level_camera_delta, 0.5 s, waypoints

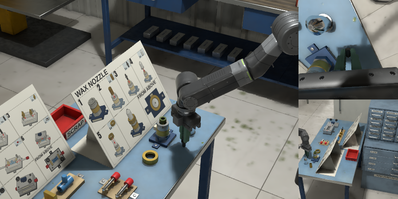R 119 1038 1214, 0 100 0, 56 0 -83, 11. Base. Camera 1083, 0 58 81, 100 1 0

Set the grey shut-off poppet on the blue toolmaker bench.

R500502500500500501519
